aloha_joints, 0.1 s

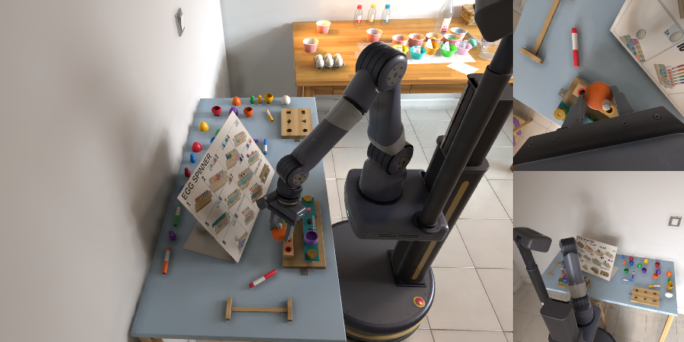R joints -33 26 101 7 41 -21, 413 253 91, 14 19 -97, 76 -65 -1, 48. Torso joints 417. Base. Camera 407 874 957, 8 -71 -70, -100 -6 -5
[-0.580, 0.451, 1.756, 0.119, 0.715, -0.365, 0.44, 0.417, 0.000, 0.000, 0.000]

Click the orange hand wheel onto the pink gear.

[-0.579, 0.450, 1.757, 0.120, 0.715, -0.366, 0.35, 0.417, 0.001, -0.002, 0.000]
